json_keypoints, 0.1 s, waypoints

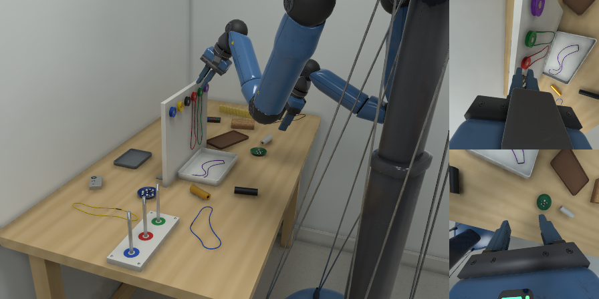R 386 -104 193, 35 12 -93, 82 -52 24, 60. L 592 106 329, 46 26 -85, -75 -40 -53, 11. Base. Camera -542 1046 756, 66 -62 -42, -67 -74 4
{"right": {"points": [344.8, -118.6, 304.3, 353.5, -83.0, 183.3, 419.3, -124.2, 202.3]}, "left": {"points": [536.1, 75.1, 430.9, 580.2, 99.6, 321.0, 603.4, 111.9, 337.4]}, "base": [0.0, 0.0, 0.000]}

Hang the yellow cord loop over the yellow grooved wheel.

{"right": {"points": [343.8, -118.1, 304.2, 352.6, -82.5, 183.1, 418.4, -123.7, 202.2]}, "left": {"points": [519.7, 65.6, 435.0, 560.7, 88.7, 322.9, 589.8, 104.2, 343.5]}, "base": [0.0, 0.0, -0.001]}
